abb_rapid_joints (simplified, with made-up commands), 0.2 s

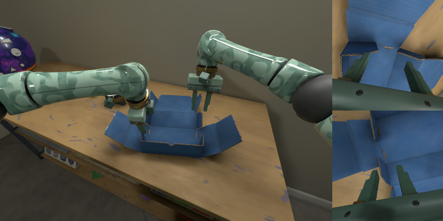R joints 107 16 -86 55 146 -129 93, 612 -127 130, -20 5 -98, 10 99 3, 35. L joints 108 26 -93 98 108 -97 8, 571 79 95, 27 -4 -96, 96 -9 27, 69. Torso joints 211. Base. Head 0 40. Camera 208 0 453, 77 0 -64, 0 -100 0
T_ROB_R: MoveAbsJ [106.9,15.7,-85.6,55.3,145.6,-129.0,93.3], v10, fine, tool0;
T_ROB_R: g_MoveTo 35.3;
T_ROB_L: MoveAbsJ [107.9,26.1,-93.5,98.5,108.3,-97.0,7.8], v10, fine, tool0;
T_ROB_L: g_MoveTo 69.5;
Set_torso [210.8];
Set_base [0.0,0.0,0.0];
Set_head [0.0,40.1];

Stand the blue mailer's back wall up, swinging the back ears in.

T_ROB_R: MoveAbsJ [105.4,13.6,-85.8,47.0,146.4,-131.5,88.9], v200, fine, tool0;
T_ROB_L: MoveAbsJ [107.1,26.3,-93.7,98.9,106.7,-96.3,7.8], v20, fine, tool0;
T_ROB_L: g_MoveTo 70.4;
Set_base [-0.1,0.0,0.0];
Set_head [-0.1,40.1];
